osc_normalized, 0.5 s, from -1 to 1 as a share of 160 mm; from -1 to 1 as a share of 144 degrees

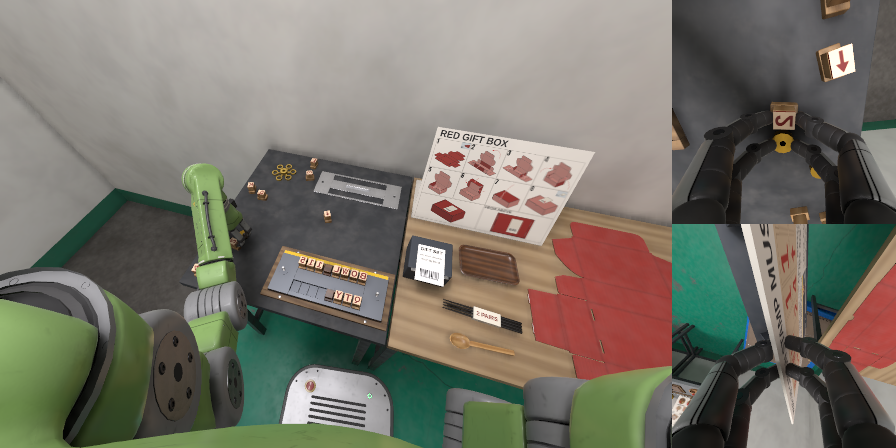R -17 -672 1117, -10 -36 -93, 98 14 -16, 0, tips 18 -7 146, 18 7 146, -18 7 146, -18 -6 146. L 488 384 852, 0 0 -100, 28 96 0, 22, tips 18 18 147, 18 -19 147, -18 -16 146, -18 16 146. Base. Head 8 55. Camera 103 8 1543, 57 8 -82, 14 -99 0

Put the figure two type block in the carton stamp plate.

[0.000, 0.000, 0.000, 0.000, 0.000, 0.000, 0.99, 0.000, 0.000, 0.000, 0.000, 0.000, 0.000, 0.000, 0.000, 0.000, 0.000, 0.000, 0.000, 0.003, -0.019, 0.132, -0.001, 0.000, 0.005, 0.94, 0.000, -0.072, -0.028, 0.000, 0.081, -0.035, 0.000, 0.087, -0.036, 0.000, -0.087, -0.032, 0.000, 0.000, 0.000, 0.000, 0.000]
